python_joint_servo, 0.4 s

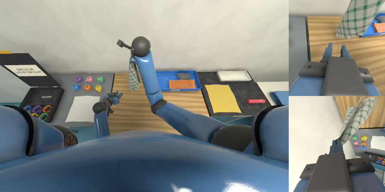R joints -32 36 115 -8 -111 126, 578 64 1200, 60 22 -77, -80 24 -55, 2. L joints 14 -22 127 33 -60 -37, 459 200 951, 76 -30 -58, -34 -94 5, 30. Torso joints 722. Base. Head 0 63. Camera 93 -1 1627, 45 0 -89, 0 -100 0
right.servo_j([-0.562, 0.627, 2.001, -0.139, -1.942, 2.208])
right.gripper.move(0.002)
left.servo_j([0.242, -0.379, 2.208, 0.575, -1.055, -0.644])
left.gripper.move(0.030)
torso.move(0.722)
base.move(0.000, 0.000, 0.000)
head.move(-0.001, 1.099)

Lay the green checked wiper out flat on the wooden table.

right.servo_j([-0.562, 0.627, 2.001, -0.139, -1.942, 2.209])
right.gripper.move(0.000)
left.servo_j([-0.268, -0.404, 2.211, -0.226, -0.900, 0.243])
head.move(-0.004, 1.097)
